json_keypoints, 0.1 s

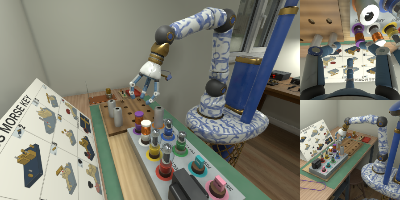R 536 50 197, 39 4 -92, 43 87 22, 54, tips 0 -35 147, 30 18 147, -30 17 147. Base. Camera 704 531 434, -36 -83 -44, -92 39 1
{"arm": {"points": [488.7, 45.3, 307.0, 519.7, 17.6, 188.5, 551.7, 82.4, 204.9], "thumb": [0.0, -35.3, 146.7], "index": [30.2, 17.6, 146.8], "middle": [-30.2, 17.4, 146.6]}, "base": [0.0, 0.0, 0.000]}

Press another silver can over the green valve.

{"arm": {"points": [516.1, 3.0, 300.4, 547.6, -30.7, 183.4, 581.2, 35.4, 197.8], "index": [30.3, 17.6, 146.7], "middle": [-30.4, 18.0, 146.4]}}
